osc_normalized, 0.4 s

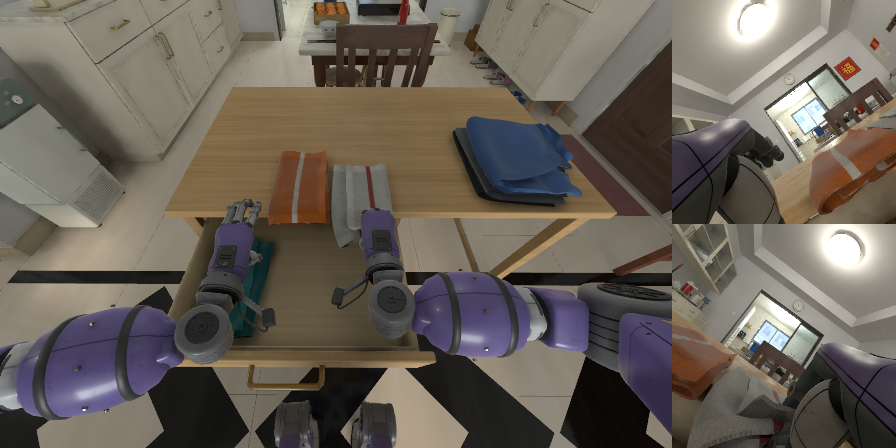R 495 -69 781, 70 0 -71, 71 0 70, 4, tips 16 21 124, 20 39 121, 5 41 122, -13 47 122. L 463 172 792, 74 0 -67, -67 1 -74, 96, tips 15 12 123, 21 -104 125, 4 -106 125, -12 -107 121. Base. Head 0 54. Camera 182 0 1214, 58 0 -81, 0 -100 0

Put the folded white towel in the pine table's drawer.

[-0.206, 0.004, -0.045, 0.000, 0.260, 0.001, 1.00, 0.000, 0.000, 0.000, 0.000, 0.000, 0.000, 0.000, 0.000, 0.000, 0.000, 0.000, 0.000, 0.000, 0.000, 0.000, 0.000, 0.000, 0.000, -0.99, 0.000, 0.000, 0.000, 0.000, 0.000, 0.000, 0.000, 0.000, 0.000, 0.000, 0.000, 0.000, 0.000, 0.000, 0.000, 0.000, 0.000]
